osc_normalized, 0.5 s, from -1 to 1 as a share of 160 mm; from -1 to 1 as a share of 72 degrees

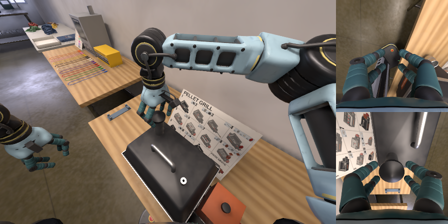R 402 39 350, 0 0 -100, -71 70 0, 56, tips 19 -37 131, 19 36 131, -19 36 131, -19 -37 131. L 291 390 266, 0 0 -100, 86 -51 0, 27, tips 18 22 131, 19 -22 131, -19 -22 131, -19 22 131. Base. Head 0 47. Camera 133 2 660, 68 0 -73, 0 -100 0

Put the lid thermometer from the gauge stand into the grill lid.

[-0.005, -0.001, 0.259, 0.000, 0.000, 0.000, 0.00, -0.002, 0.008, 0.003, 0.000, 0.000, 0.000, 0.000, 0.000, 0.000, 0.000, 0.000, 0.000, 0.000, 0.000, 0.000, 0.000, 0.000, 0.000, 0.51, 0.000, 0.000, 0.000, 0.000, 0.000, 0.000, 0.000, 0.000, 0.000, 0.000, 0.000, 0.000, 0.000, 0.000, 0.000, 0.000, 0.000]
